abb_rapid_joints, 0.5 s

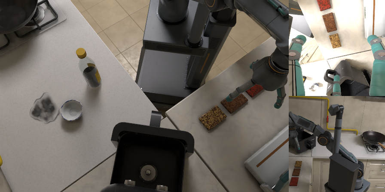R joints -118 45 27 -52 137 -24, -220 524 269, 0 0 -100, 0 100 0, 142, tips 0 -82 147, 71 41 147, -71 41 147. Torso joints 488. Camera 59 868 954, 6 -37 -93, -99 -15 -1
MoveAbsJ [-118.1,45.3,27.1,-51.9,137.3,-23.8], vmax, fine, tool0;
g_MoveTo 142.1;
Set_thumb [0.0,-81.8,146.7];
Set_index [70.7,40.7,146.8];
Set_middle [-70.7,40.7,146.8];
Set_torso [488.2];

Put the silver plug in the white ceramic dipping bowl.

MoveAbsJ [-115.8,45.7,25.7,-51.7,137.1,-23.8], vmax, fine, tool0;
g_MoveTo 120.6;
Set_thumb [0.0,-67.9,146.1];
Set_index [58.4,34.0,146.2];
Set_middle [-58.3,34.0,146.3];
